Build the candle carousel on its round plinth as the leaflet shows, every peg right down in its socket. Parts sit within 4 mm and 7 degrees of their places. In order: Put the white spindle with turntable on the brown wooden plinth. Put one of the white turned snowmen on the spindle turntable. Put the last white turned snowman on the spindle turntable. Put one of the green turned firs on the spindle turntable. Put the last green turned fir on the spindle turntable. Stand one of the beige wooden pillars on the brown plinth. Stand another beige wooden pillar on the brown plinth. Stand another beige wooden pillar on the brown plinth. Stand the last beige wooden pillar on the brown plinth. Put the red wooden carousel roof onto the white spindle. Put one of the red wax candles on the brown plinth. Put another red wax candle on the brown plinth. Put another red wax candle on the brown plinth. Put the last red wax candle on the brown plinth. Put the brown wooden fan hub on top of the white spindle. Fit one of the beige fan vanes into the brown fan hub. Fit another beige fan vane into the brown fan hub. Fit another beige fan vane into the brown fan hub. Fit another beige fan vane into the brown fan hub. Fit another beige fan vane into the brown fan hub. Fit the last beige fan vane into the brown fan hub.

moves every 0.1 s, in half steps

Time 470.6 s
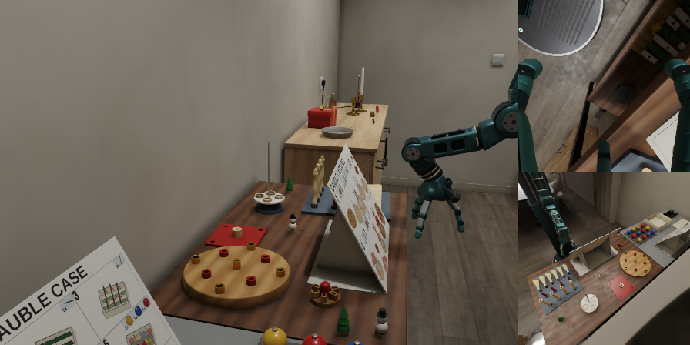C517 R630644575500600500403500524148t500416653i573542653m427542653e670560558

hold
R492494503503500504500t500506500i495497500m505497500
R483486509504502510500t500512500i490494500m510494500
R473472521509512519500t500511500i490494500m510494500
R465458533517524525500t500509500i491495500m509495500
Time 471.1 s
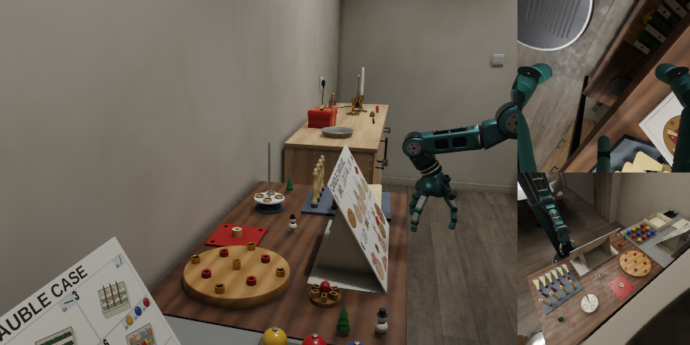C517 R627642577493600503404493527130t500426653i564537653m436537653e672561558

R463448543521536527500t500506500i491495500m509495500
R468444550521546527500t500505500i491495500m509495500
R473442555521554525500t500505500i491495500m509495500
R478444557519558525500t500507500i491495500m509495500
R482446558514558524500t500508500i491495500m509495500
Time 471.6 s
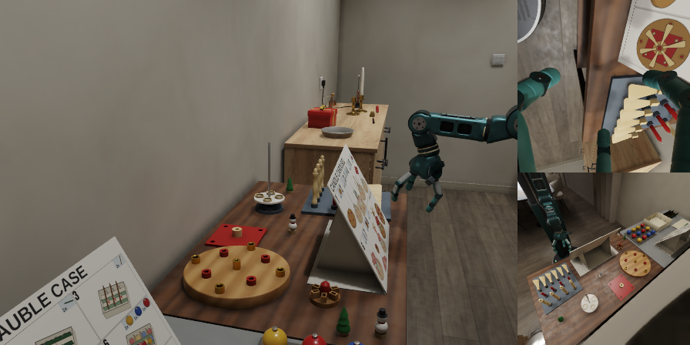C517 R618627591477593528427465559104t500436653i551529653m449529653e678562556

R488448559512560520500t500508500i490494500m510494500
R490448557509560519500t500508500i490494500m510494500
R492450556507560519500t500508500i490494500m510494500
R494452556505562519500t500508500i490494500m510494500
R494454556503562518500t500509500i489494500m511494500
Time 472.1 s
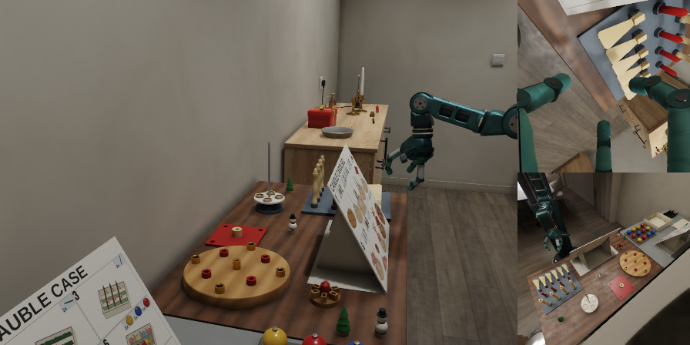C517 R616612608483586547480450584071t500450653i535520653m465520653e677561559

R494454556501562516500t500512500i489494500m511494500
R496456556499562516500t500512500i490494500m510494500
R496458556497562517500t500513500i495497500m505497500
R495460554495562517500t500513499i497498499m503498499
R495460554493560517500t500505498i493496497m507496497
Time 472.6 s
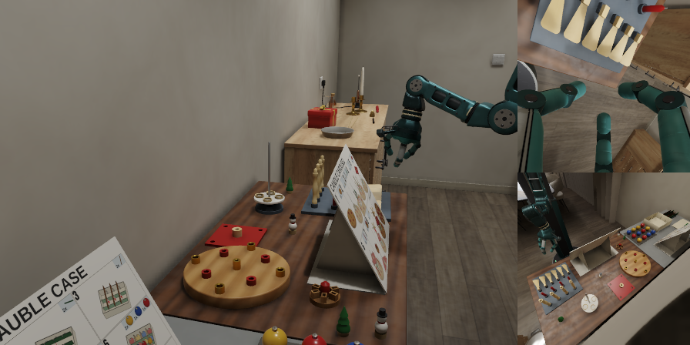C517 R614601622498587550535454581041t500469653i524514652m476514652e671560565

R495460554489560518500t500513495i482489491m518489491
R493460554487560519500t500501500i500500501m500500501
R491462554485560519500t500507499i495497498m505497498
R491462554483560517500t500497502i510506504m490506504
R490460557481560518500
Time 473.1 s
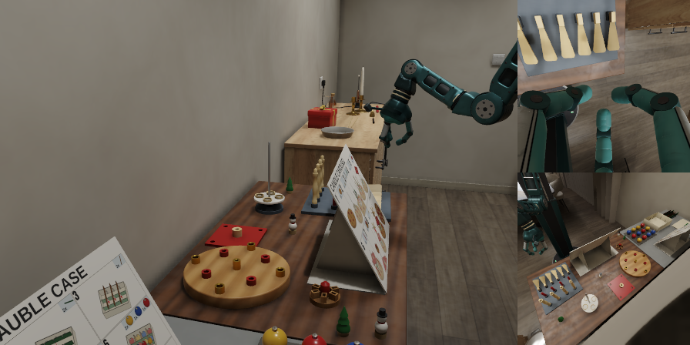C517 R613591635508593535579473555029t500475651i519511651m481511651e665555577

R488456557481558518500t500497502
R488456557479556518500
R489456555477554518500
R491456552475552517500
R492460546476544514500
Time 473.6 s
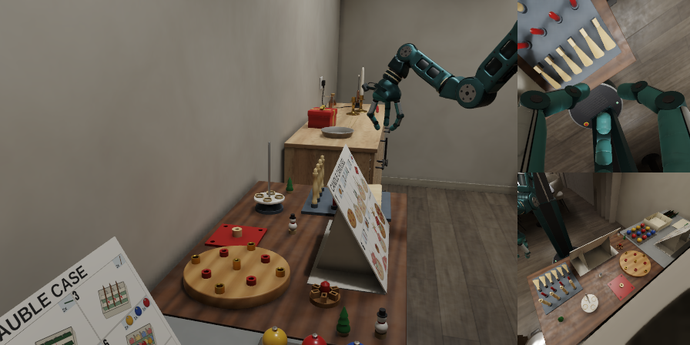C517 R610581648506599514598492517038t500472653i524514652m476514652e659546592

R493466540480536512500
R497476529485526509500
R498484521491518506500
R500492510494510503500
R499496504
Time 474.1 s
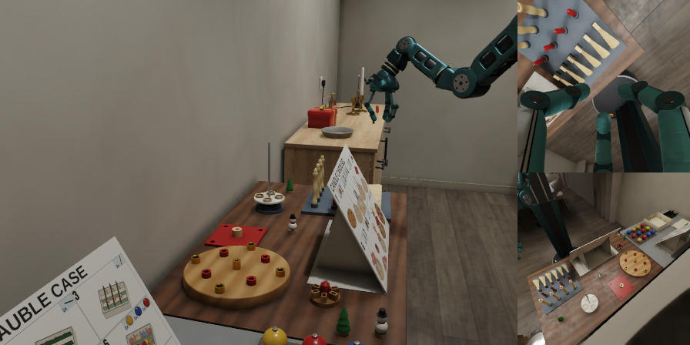C517 R609576655500600500600500495038t500472653i524514652m476514652e658540601

hold
hold
hold
B500500504
B500500515
B500500530
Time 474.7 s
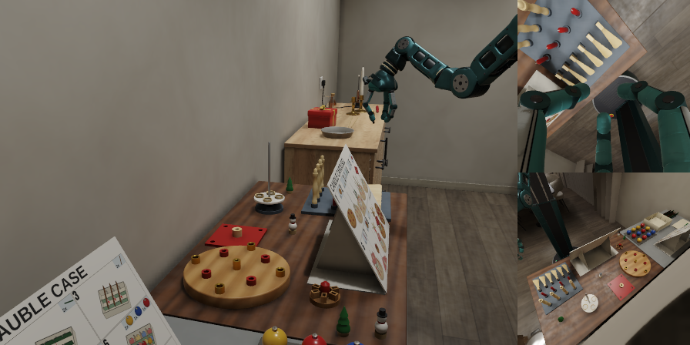C517 R606576652500600500600500498038t500472653i524514652m476514652e657540600

R497500496 B500500545
B500500557
B500500566
B500500573
R500500498 B500500577
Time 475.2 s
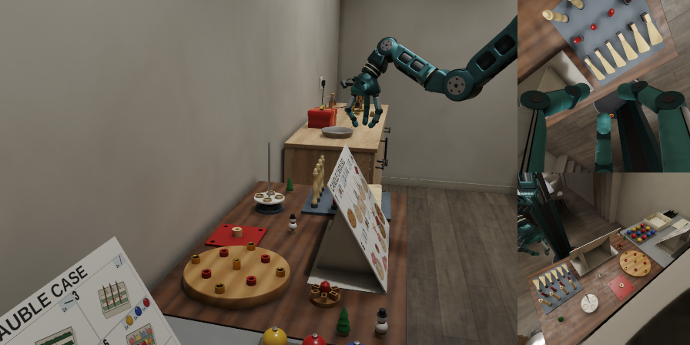C517 R585576627500600500598500520038t500472653i524514652m476514652e647540589

B500500578
B500500575
B500500569
B500500560
B500500548
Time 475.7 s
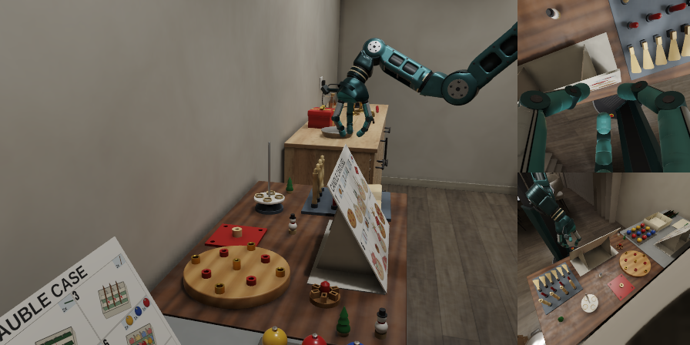C517 R569576594500600500590499544038t500472653i524514652m476514652e639540572

R501500503 B500500535
B500500520
R500500504 B502500506
R500500504 B509500494
B519500485
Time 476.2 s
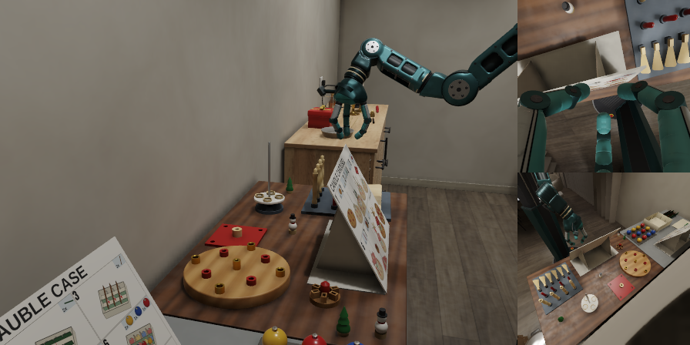C517 R566575588500600500588500548038t500472653i524514652m476514652e636540567

R496502500500502500500 B530499478
B541499472
B550499467
B558498463
R498502501 B563497457
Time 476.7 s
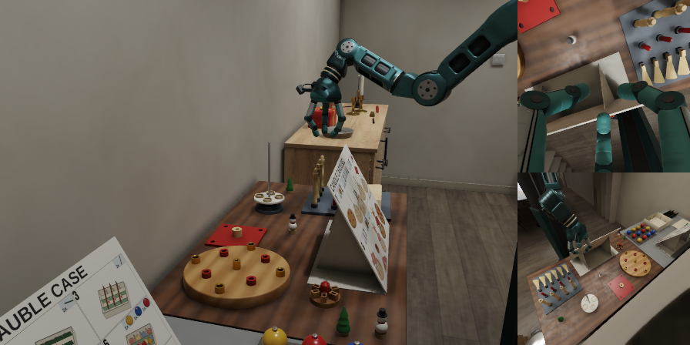C517 R550576596500600500593500538038t500472653i524514652m476514652e618540569

B568497454
B570497454
B571497454
B569497454
B567497456
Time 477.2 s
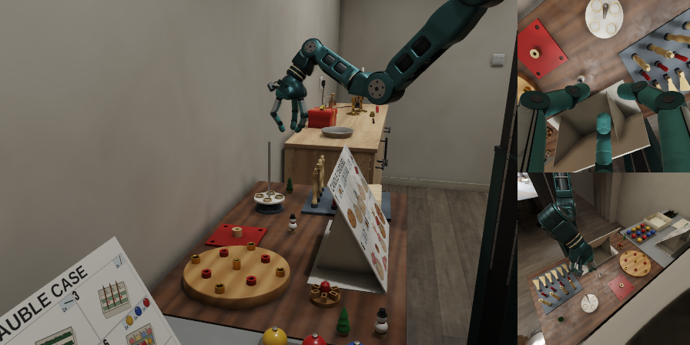C517 R523576616500600500598500520038t500472653i524514652m476514652e588540576

B562497459
B556498464
B547498470
B538499476
B527499482
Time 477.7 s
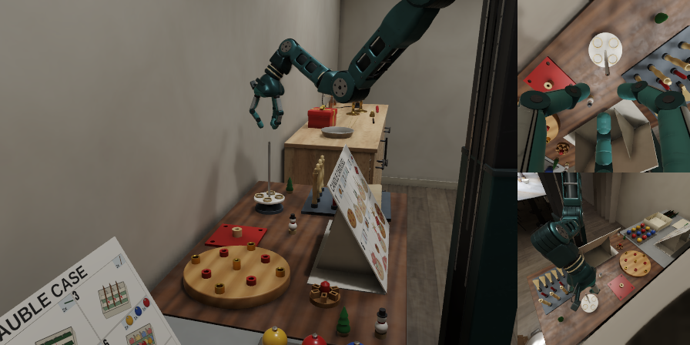C517 R508576631501600500600499509038t500472653i524514652m476514652e566540584

R504496496 B516499490
hold
hold
hold
hold
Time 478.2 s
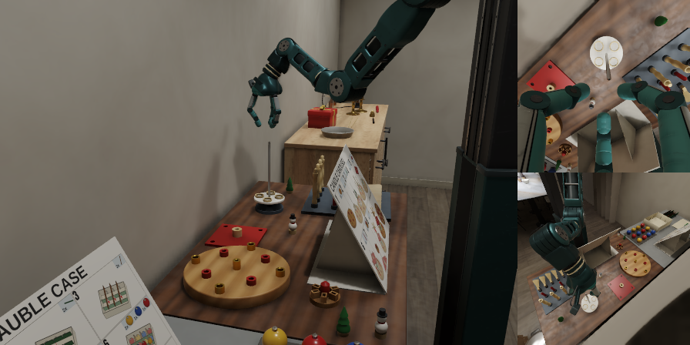C517 R507575632500600500600500508038t500472653i524514652m476514652e563540585

hold
hold
hold
hold
hold
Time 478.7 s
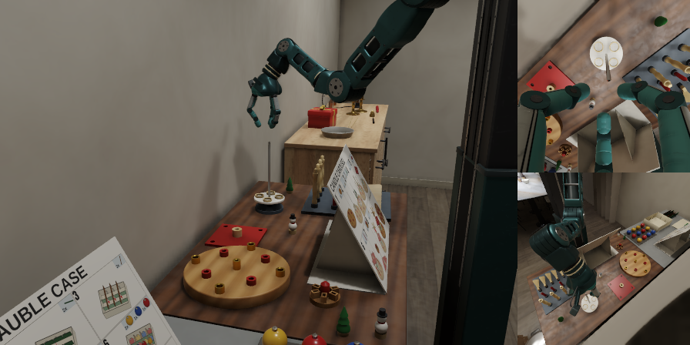C517 R507576633500600500600500507038t500472653i524514652m476514652e563540585

R508510502 B500500500
R512524505502502502500
R510540508
R506546508500500500500
R502540504
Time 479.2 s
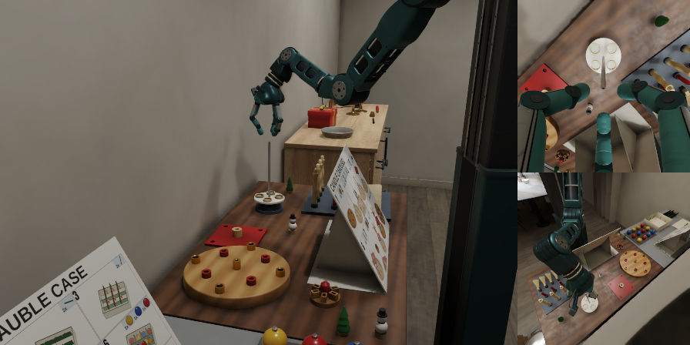C517 R509584634500600500600500507038t500472653i524514652m476514652e565542584

R502526500
R500514498500500500500
R500508500
hold
R500500500
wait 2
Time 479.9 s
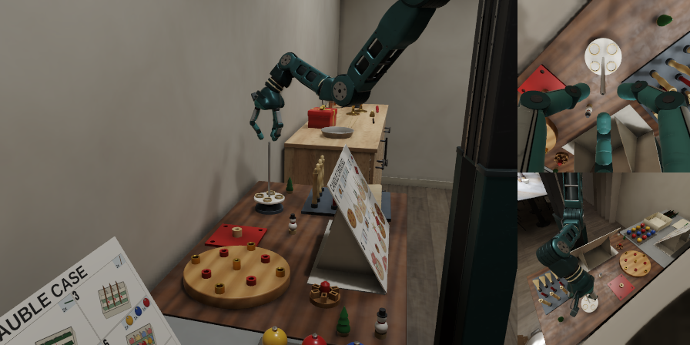C517 R509587634500600500600500507038t500472653i524514652m476514652e566543584

R500516500t500505500i497498501m503498501
R500534500
R500554498t500505500i496498500m504498500
R498562500t500502499i497498499m503498499
R498566498t500509497i489494495m511494495
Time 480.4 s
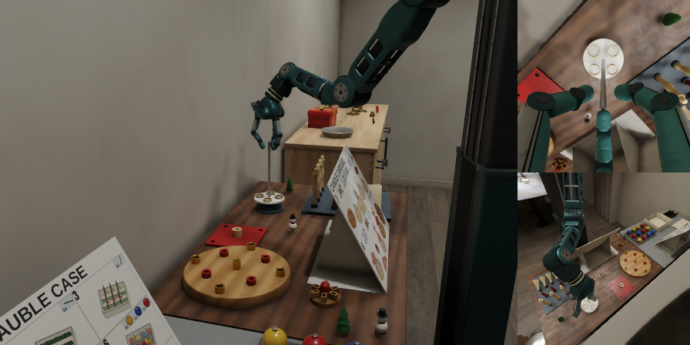C517 R509596634500600500600500507029t500478652i520512652m480512653e566544583

R500562500t500502499i497498499m503498499
R502548500t500507497i492495496m508495496
R500532500t500497502i504502503m496502503
R500516500t500497502m496502502
R500506500i505503503
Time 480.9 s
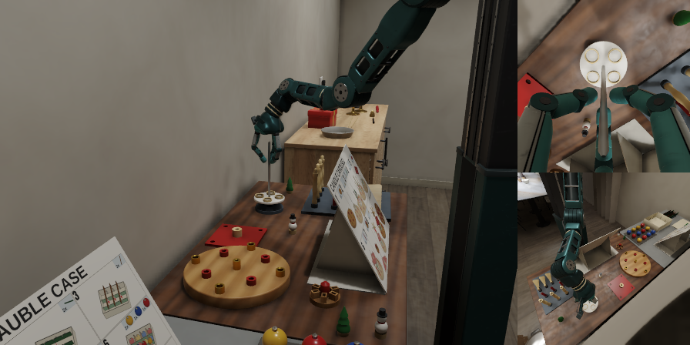C517 R509608634500600500600500507021t500481652i516509652m484509652e566544583

hold
R500500498
Rt500509501i494497501m506497501
hold
Rt500509499i494496500
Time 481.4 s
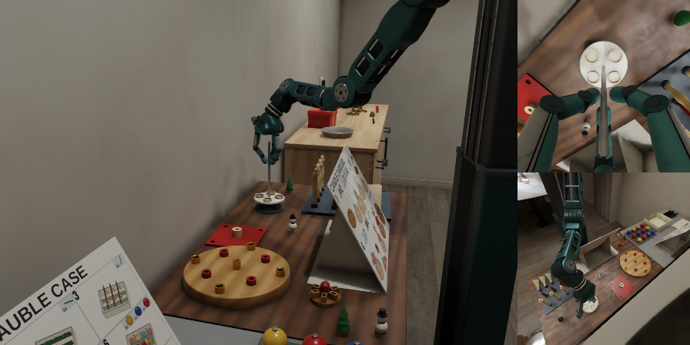C517 R509608634500600500600500507013t500487654i514508654m486508653e566544583

Rt500504499i494497499m506497499
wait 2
Ri498499499m503498500
Ri496498498m504498499
Ri495497498m505497499
Ri494497497m506497497
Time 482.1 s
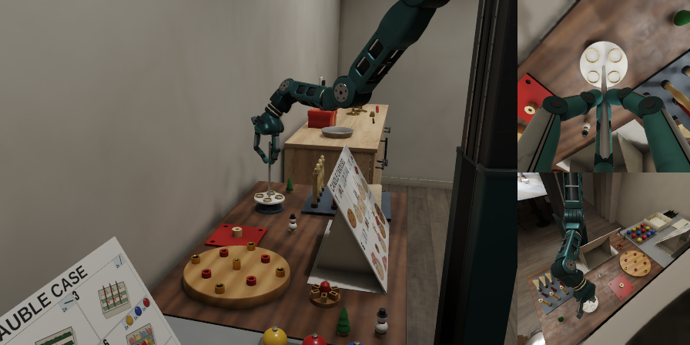C517 R509608634500600500600500507005t500489653i510506653m490506653e566544583

Rt500501499i494496497m506496497
Ri494496496m506496496
hold
R500498500
R500486500
R500472500
R500456500
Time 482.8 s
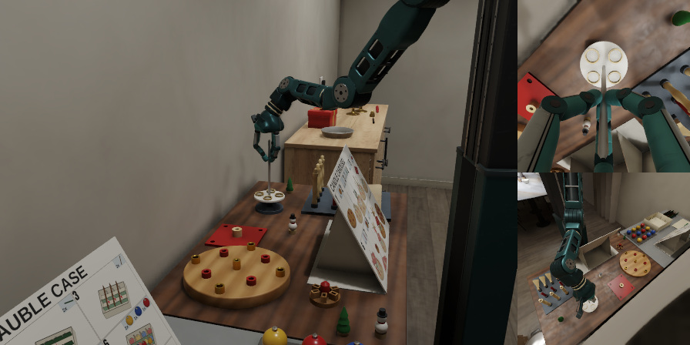C517 R509605634500600500600500507004t500489653i509505652m491505653e566544582

R500442498
R497430484498498500500
R492428466498492500500
R487440441500480500500
R480458419500468498500
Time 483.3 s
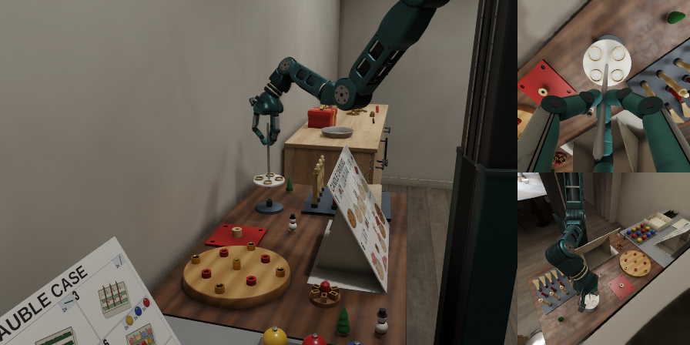C517 R507589627499600500599501513004t500489653i509505652m491505653e566546580

R473480397500462498500
R466496385498458500500
R464508378498458500500
R464510380498458500500
R464512382500456500500
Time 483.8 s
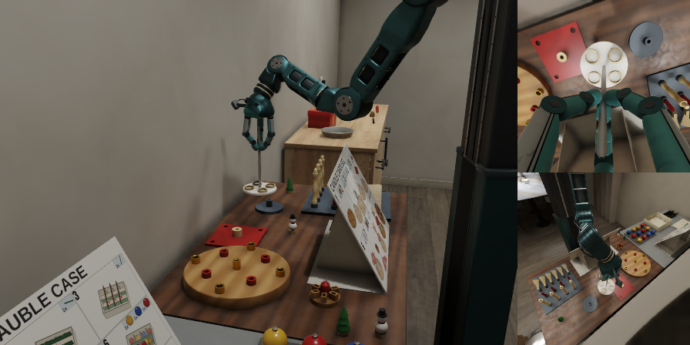C517 R500588601500600500590500544004t500488653i509505652m491505653e564550568

R467510387500456500500
R469510391498456500500
R471510391498456500500
R473510387498458500500
R474508385498458500500
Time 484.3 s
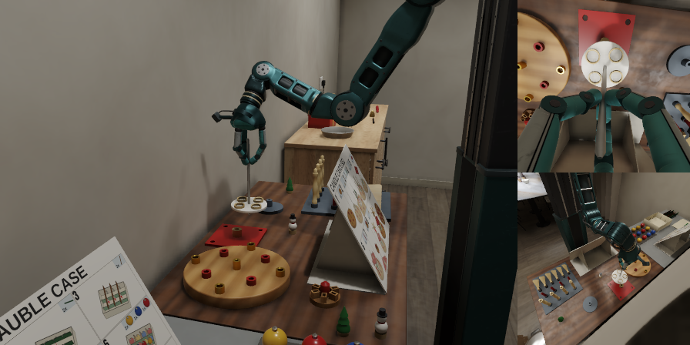C517 R491591569500600500563500578004t500488653i509505652m491505653e560552557

R476506381500460500500
R478504381500460500500
R482504383498462500500
R485504389498462500500
R489504396498466500500
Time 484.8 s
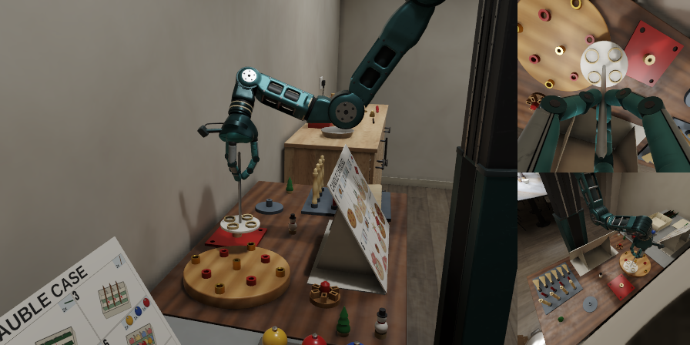C517 R486592539500600500532500595004t500488653i509505652m491505653e555551546

R491504406498470500500
R496504418498476500500
R499504428500478502500
R499504442500482502500
R500504454498486500500
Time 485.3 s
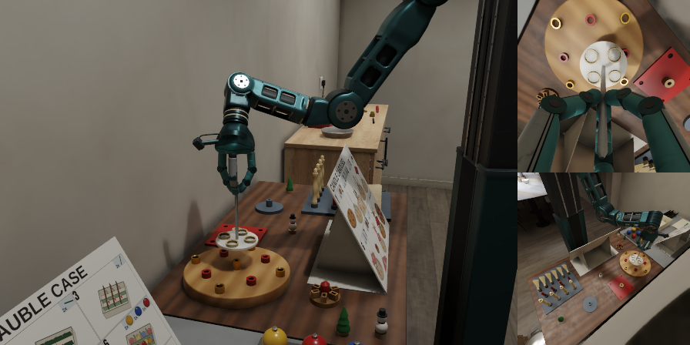C517 R485594518500600501510499600004t500488653i509505652m491505652e552549538

R500502468498492500500
R501502478500496500500
R501502488500496500500
R502500494
hold
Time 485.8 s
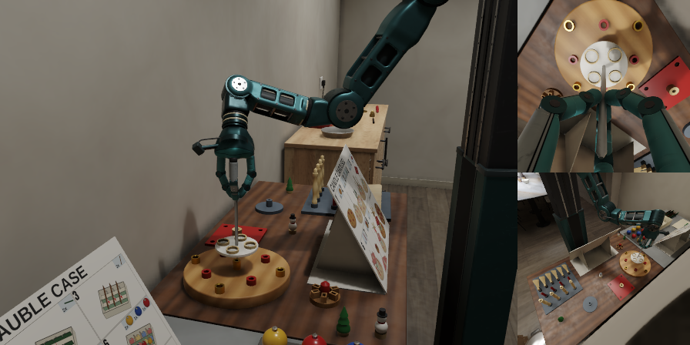C517 R486595513500600500505500600004t500488653i509505652m491505652e551548536

hold
R500500500
hold
hold
R500500500500502500500
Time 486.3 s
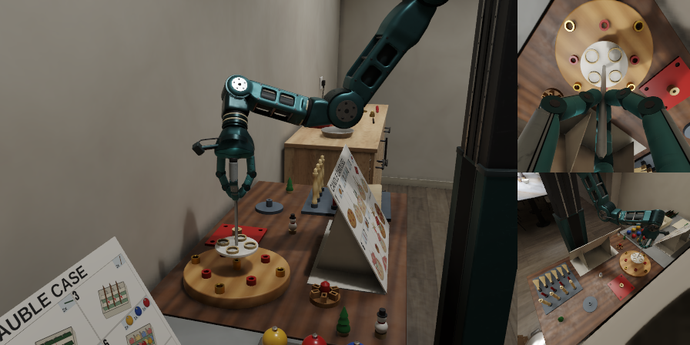C517 R486595513500600500505500600004t500488653i509505652m491505652e551548536

R500500500500504500500
R500502500500506500500
R498502498500508500500
R498502498500506500500
R500502498500504500500
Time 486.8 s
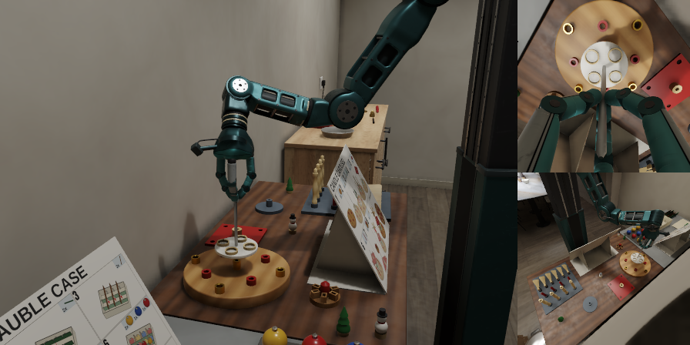C517 R485595513500600500509500600004t500488653i509505652m491505652e552548536

R500504500
R500508500500502500500
R500508500
R502508500
hold
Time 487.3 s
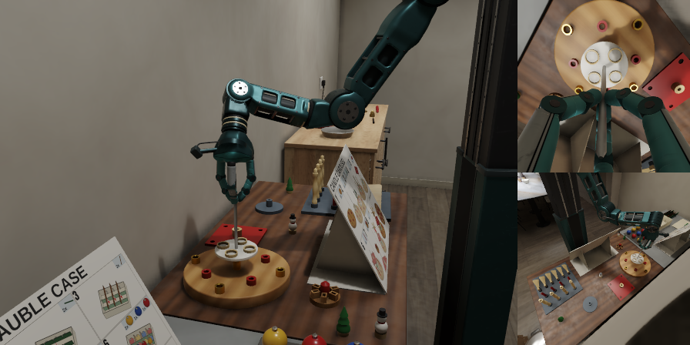C517 R485597512500600500511500599004t500488653i509505652m491505652e552549536

hold
hold
R500506502
R498514502
R498518502
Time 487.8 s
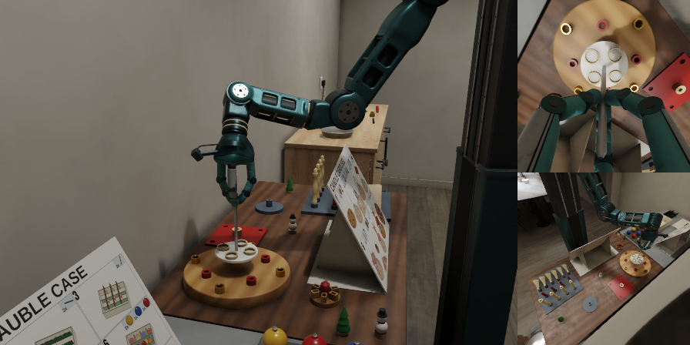C517 R485599513500600500511500599004t500488653i509505652m491505652e552549536

R498516502
R500516504
R500514504
R500508502
hold
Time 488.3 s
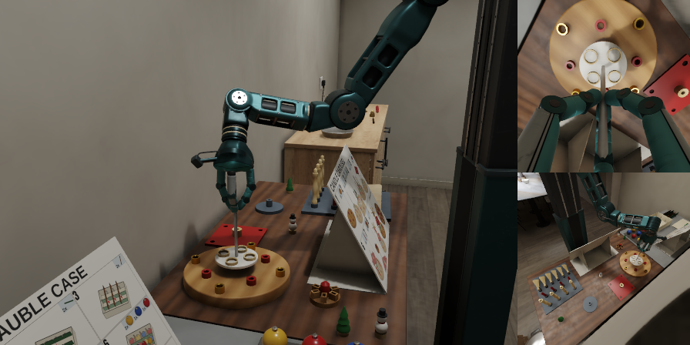C517 R485603513500600500511500599004t500488653i508505652m492505652e553549536

Rt500502500i501500501m499500500
Rt500503499
R500502500t500503499
Rt500501500
Rt500498500i499499499
Rt500497500i500500499
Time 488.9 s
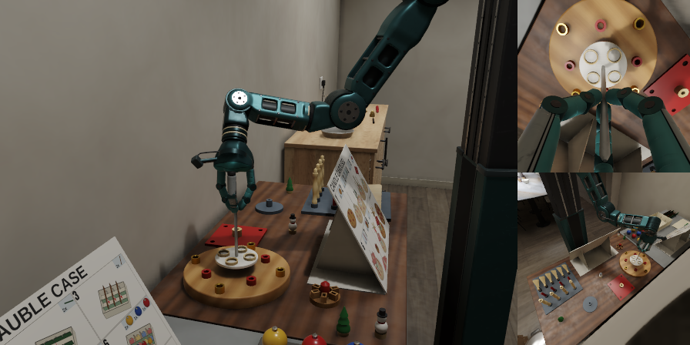C517 R485603513500600500511500599006t500489653i510506653m490506653e553549536

Rt500497500i501501499m499500500
Rt500497500i502501499m498501500
Rt500494500i505503500m494503500
Rt500490500i510506501m490506500
Rt500486500i514508501m486508500
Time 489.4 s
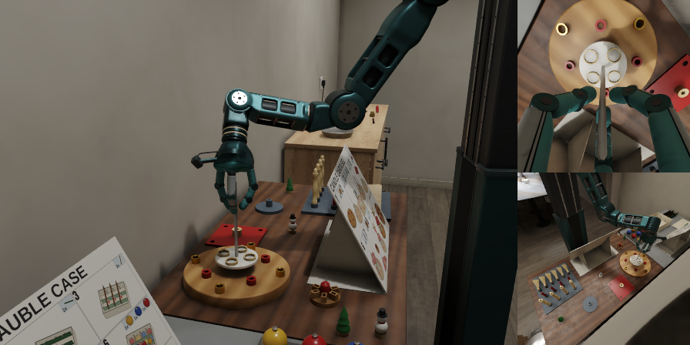C517 R485603513500600500511500599023t500479653i516509653m483510653e553549536

Rt500487500i514508500m487508500
hold
hold
Ri502501500
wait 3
R500498500
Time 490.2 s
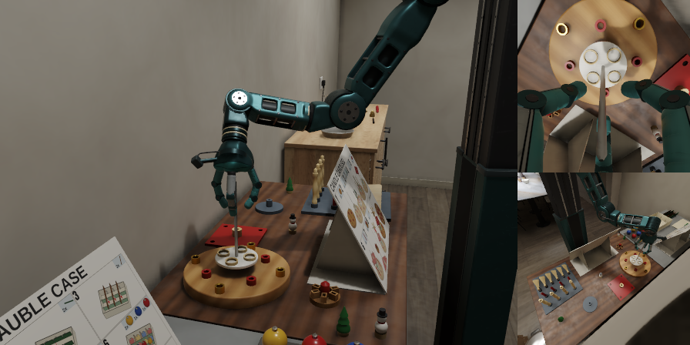C517 R485603513500600500511500599047t500468653i528516652m472516653e553549536

hold
R500494500
R500482500
R500468500
R500456500
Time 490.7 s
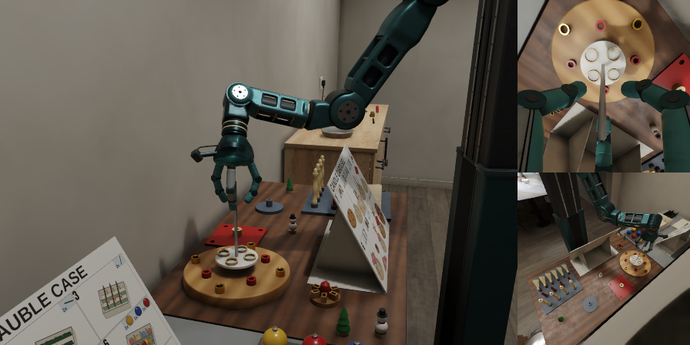C517 R485599513500600500511500599047t500468653i528516652m472516653e552549536

R500446500
R500440500
R500438504500502500500
R503436526500510498500
R504442552500520494500
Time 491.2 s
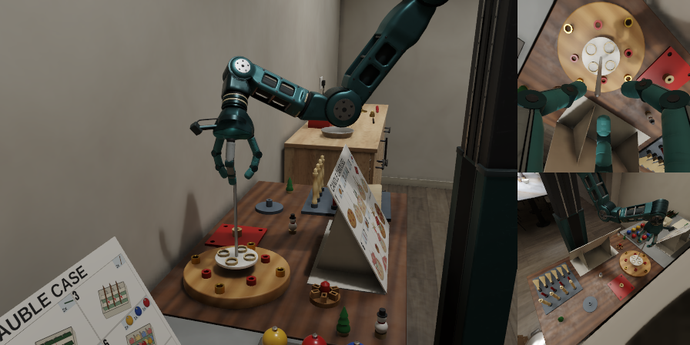C517 R485582516500600500516500599047t500468653i528516652m472516653e550547537

R510470580500530490500
R515502599497536486500
R523528605497538484500
R527540601497538484500
R531546597497538486500
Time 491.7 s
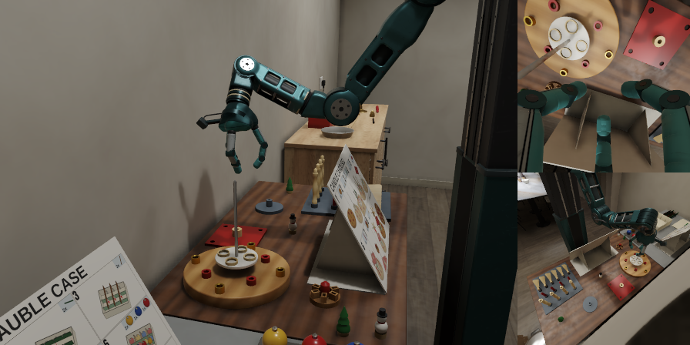C517 R490585539511599496543499590047t500468653i528516652m472516653e553549547

R534550592497538488500
R540554588495538488500
R544558586495538488500
R550558582495536488500
R554560578496536490500
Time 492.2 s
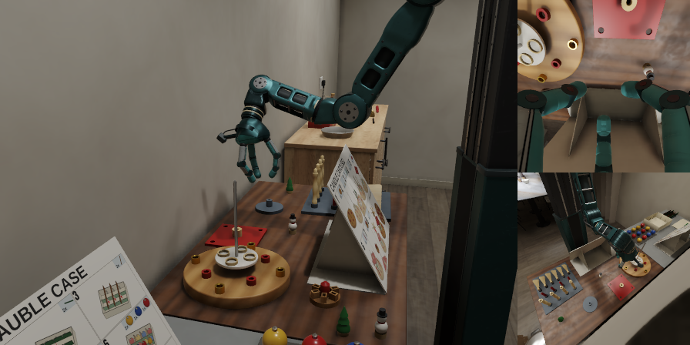C517 R502600563520597485573496569047t500468653i528516652m472516653e562553556

R557564571496536490500
R561566565496536490500
R565568559496536490500
R565572553496534492500
R560574543496530494500
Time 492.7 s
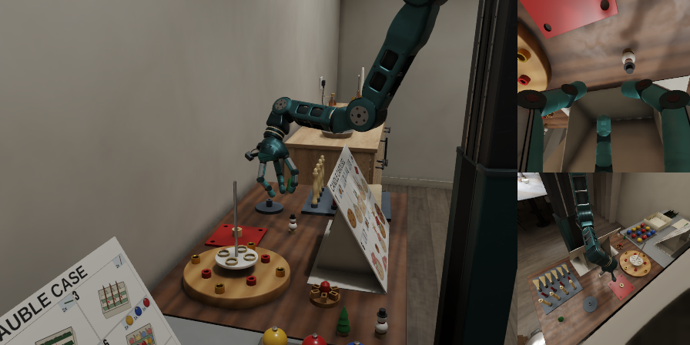C517 R516616578521594474589492545047t500468653i528516652m472516653e572556560

R552572536496526494500
R539566524496520494500
R527558515498512496500
R512542507500506500500
R504528502
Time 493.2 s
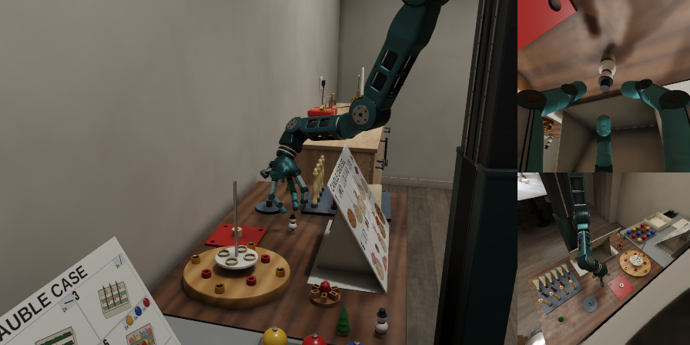C517 R526632583520592468595490531047t500468653i528516652m472516653e575556563

R500514500
R502508500
hold
hold
hold
R498516500t500506500i496498500m505497500
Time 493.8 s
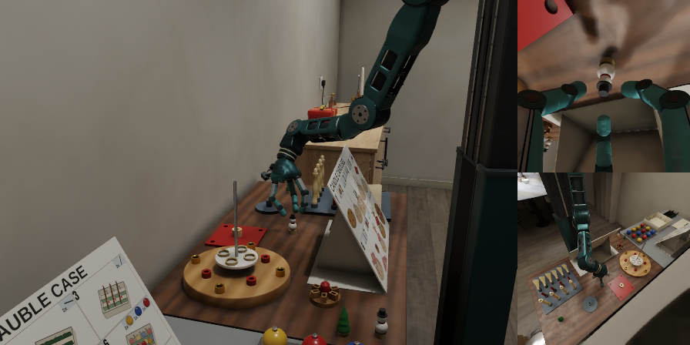C517 R526634584519593468595491531047t500468653i528516652m472516653e575556564

R498532500500502498500
R498546500t500506500i496498500
R498554502t500506500i496498500m505497500
R496546502t500506500i496498500m505497500
R498532502t500506500i496498500m505497500
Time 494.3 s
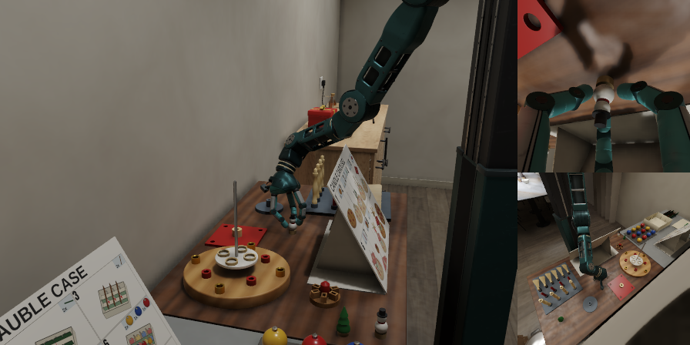C517 R525644584520592468595490530033t500476653i523513652m478513653e568551570

R500516500t500506500i496498500m505497500
Rt500506500i496498500m505497500
Rt500506500i496498500m505497500
Rt500502499i499499500m502499499
Rt500505497i494496497m507496496
